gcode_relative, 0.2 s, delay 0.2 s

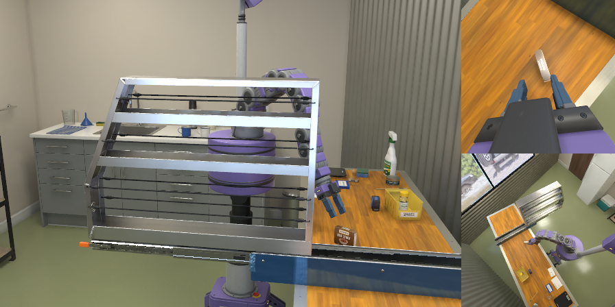R 474 -403 120, 46 -36 -81, -63 -78 -1, 50. Base. Camera 399 -2164 800, -20 95 -25, 98 21 0

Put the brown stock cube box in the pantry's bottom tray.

G4 P0
